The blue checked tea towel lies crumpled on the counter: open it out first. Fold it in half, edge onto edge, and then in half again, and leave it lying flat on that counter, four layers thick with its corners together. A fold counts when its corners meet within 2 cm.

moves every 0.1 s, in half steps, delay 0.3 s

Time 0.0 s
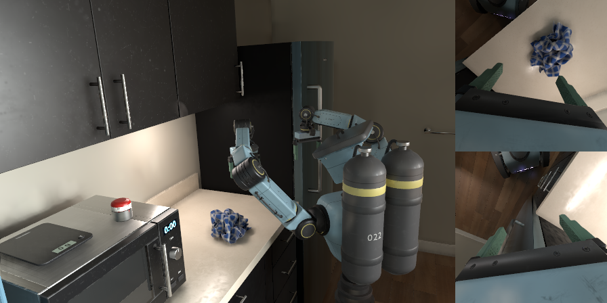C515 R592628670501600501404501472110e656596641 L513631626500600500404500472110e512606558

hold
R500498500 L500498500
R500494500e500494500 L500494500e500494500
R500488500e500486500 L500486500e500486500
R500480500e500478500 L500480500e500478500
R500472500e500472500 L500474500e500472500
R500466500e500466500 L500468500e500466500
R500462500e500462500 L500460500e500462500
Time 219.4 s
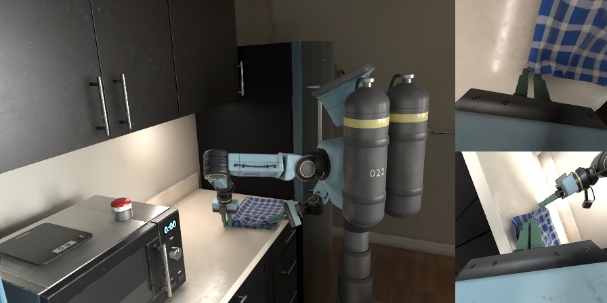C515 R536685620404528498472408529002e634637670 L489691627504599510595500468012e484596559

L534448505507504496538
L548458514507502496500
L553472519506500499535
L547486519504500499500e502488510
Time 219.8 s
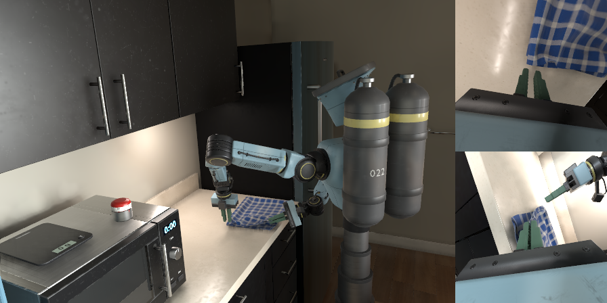C515 R536685620404528499473407526002e633636670 L491681625506599516594500466013e488582558

L533496511504500497500
L518500506
hold
hold
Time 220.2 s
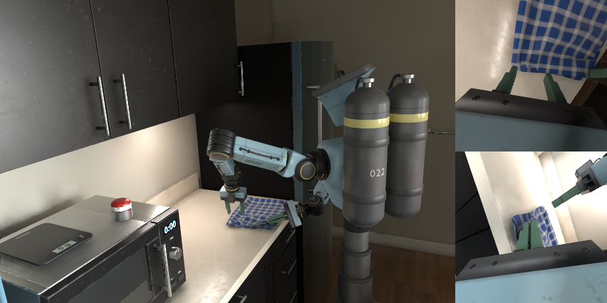C515 R536685620404528499473407526002e633636669 L501676628507598520594500465055e490577558

hold
L507496523502500500500
L515494550504498499506
L518494566506498499500
L519492572506496499500e479550535
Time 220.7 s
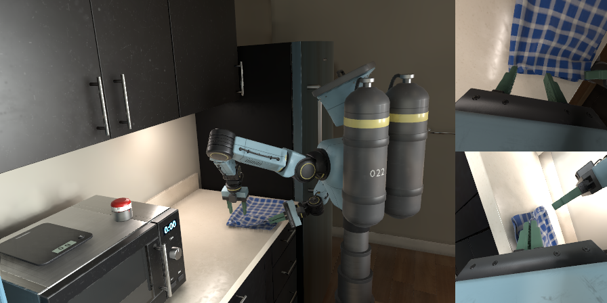C515 R536685620404528499473407526002e633636669 L503676629508598521594499465055e490577558

L520492575508496498505e487524556
L524494585511496496500e500488576
L528498594513496495505e509470590
L533500597517498494500
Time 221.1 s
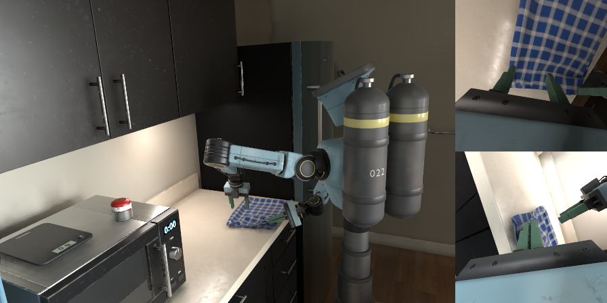C515 R536685620404528499473407526002e633636669 L506675640509597524594500466061e485587564

L537502596520500496505
L536506595518500496500
L536510593515500495504
L535514589511500496500
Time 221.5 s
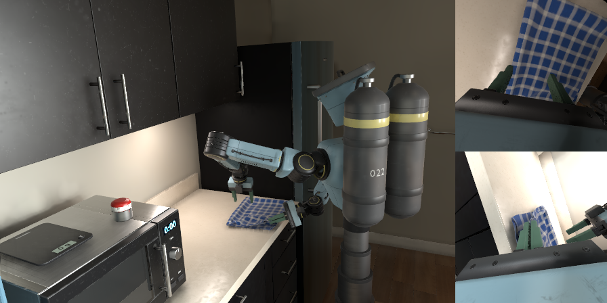C515 R536685620404528499473407526002e633636669 L512674661511594532595499470071e486583582

L532512575510500498500
L525510560
L516506539504500499500
L508502519
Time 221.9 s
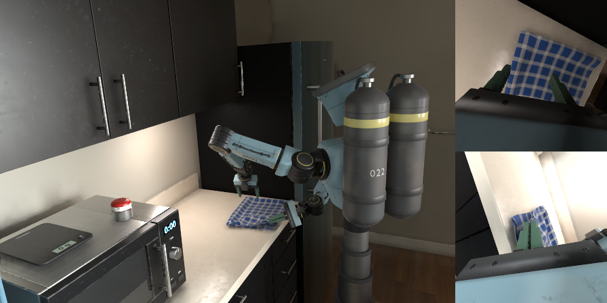C515 R536685620404528499473407526002e633636669 L519676678514590541595499470080e491583601

hold
hold
hold
hold
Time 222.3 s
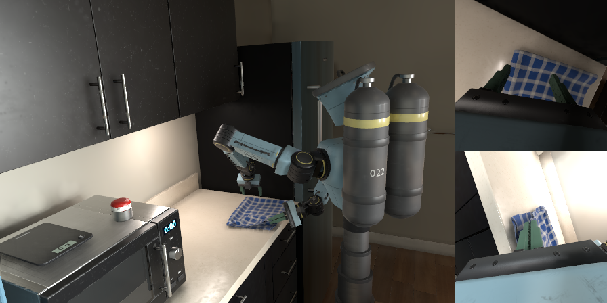C515 R536685620404528499473407526002e633636669 L524678689514589544595499470080e495583610

hold
L498500498
hold
L498500500
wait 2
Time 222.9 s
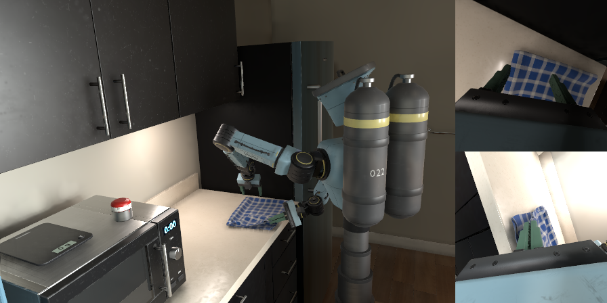C515 R536685620404528499473407526002e633636669 L523678689514589544595499470080e495583610

L514512509502506500510
L528526519502510500520
L533530522502512500500
L529528520502510500500
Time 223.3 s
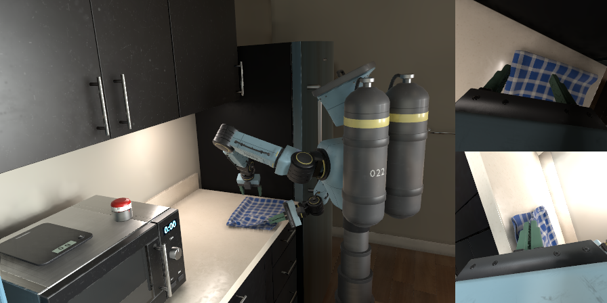C515 R536685620404528499473407526002e633636669 L523678689514589544595499470080e495583609

L517526515502506500500
L509522512
L504514511e515500521
L505508513e519492523
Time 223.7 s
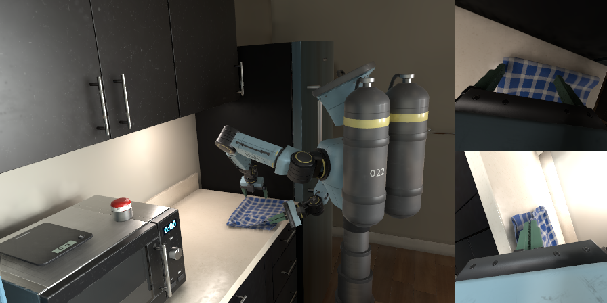C515 R536685620404528499473407526002e633636669 L529684693518588544593500463100e498587616

L505502515e519492521
L505502513e518492519
L505500515e515494515
L505500513e513496514
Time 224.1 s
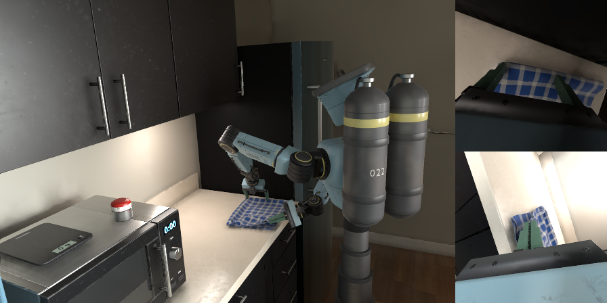C515 R536685620404528499473407526002e633636669 L531687695519588544592500462100e501588621

L504500507e508498509
Le502498502
hold
hold
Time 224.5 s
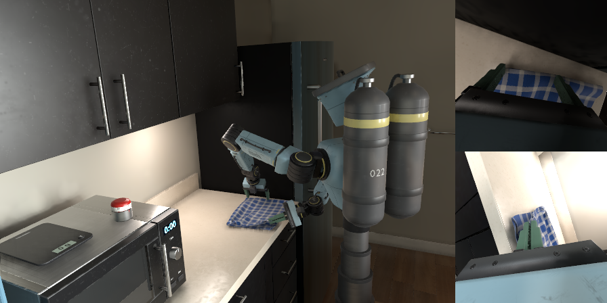C515 R536685620404528499473407526002e633636669 L532688699519588544593500462100e504587625

hold
hold
L498490498
L497478496
L495476485
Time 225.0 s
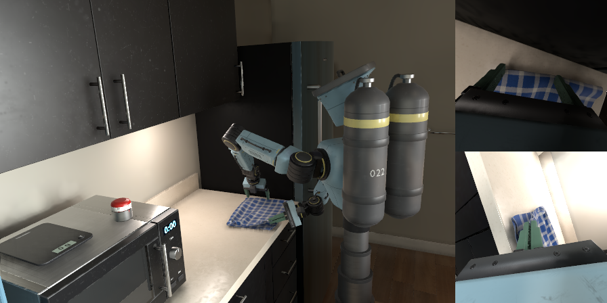C515 R536685620404528499473407526002e633636669 L532688699518588544593500462100e505587625

L490480471
L486494464e479490470
L487510466e478504474
L491522477e488514490
